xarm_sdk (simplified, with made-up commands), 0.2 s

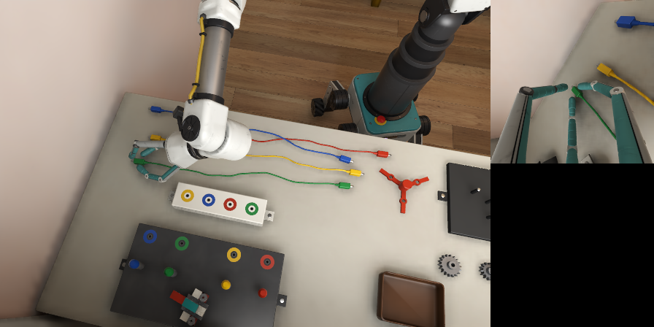R 343 -895 806, -19 -79 -59, 14 57 -81, 26, tips 0 -17 200, 18 10 200, -18 10 200. Base. Camera 690 -656 1556, -38 3 -93, 11 99 -1
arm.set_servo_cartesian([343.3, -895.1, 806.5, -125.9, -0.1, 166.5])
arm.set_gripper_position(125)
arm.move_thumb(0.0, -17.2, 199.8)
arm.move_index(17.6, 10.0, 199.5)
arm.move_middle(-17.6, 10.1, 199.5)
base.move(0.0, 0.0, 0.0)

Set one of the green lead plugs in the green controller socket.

arm.set_servo_cartesian([342.9, -894.8, 793.6, -125.9, -0.1, 166.5])
arm.set_gripper_position(43)
arm.move_thumb(0.0, -11.2, 199.8)
arm.move_index(8.6, 5.0, 199.5)
arm.move_middle(-8.6, 5.1, 199.5)
base.move(0.1, 0.2, 0.0)
